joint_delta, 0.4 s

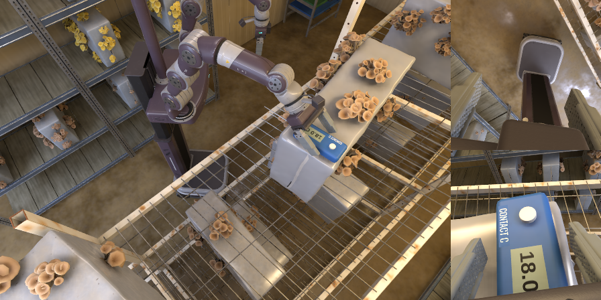R joints 26 23 -5 77 -15 34 -162, 582 -474 1576, 64 -46 -61, -58 -81 0, 90. L joints 0 11 1 115 0 54 0, 395 188 1364, 0 0 -100, 0 -100 0, 94. Torso joints 992. Camera 354 -888 2235, -7 48 -87, 100 9 -3

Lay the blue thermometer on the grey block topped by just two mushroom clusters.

R496484473464519577476500 L500499500501500500500500
